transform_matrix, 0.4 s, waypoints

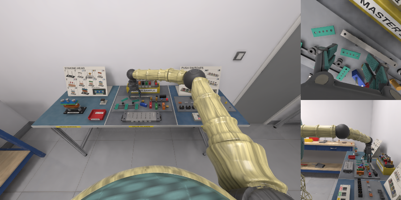R 898 8 59, 1 0 -100, 11 -99 0, 82. Head -10 42. Camera 133 -15 682, 73 -13 -67, -17 -99 0
matrix: 0.994 0.113 0.008 0.898 0.113 -0.994 0.003 0.008 0.008 -0.002 -1.000 0.059; gripper: 0.082
head: -0.169 0.733

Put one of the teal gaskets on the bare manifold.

matrix: 0.994 0.107 0.005 0.888 0.106 -0.994 0.009 0.005 0.006 -0.009 -1.000 0.024
